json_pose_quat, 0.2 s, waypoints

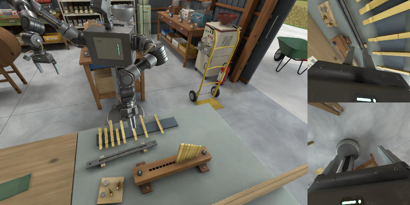R 409 -333 270, 0 0 -100, 0 -100 0, 110. L 704 289 126, 53 22 -82, -84 26 -47, 26. Base. Camera 1182 439 769, -74 -5 -67, -9 100 3
{"right": {"position": [0.409, -0.333, 0.270], "rotation": [0.000, 1.000, 0.000, 0.000], "gripper": 0.110}, "left": {"position": [0.704, 0.289, 0.126], "rotation": [0.286, -0.601, 0.741, -0.085], "gripper": 0.026}, "base": [0.000, 0.000, 0.000]}

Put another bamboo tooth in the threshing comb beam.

{"left": {"position": [0.683, 0.241, 0.105], "rotation": [0.228, -0.425, 0.876, -0.016]}}
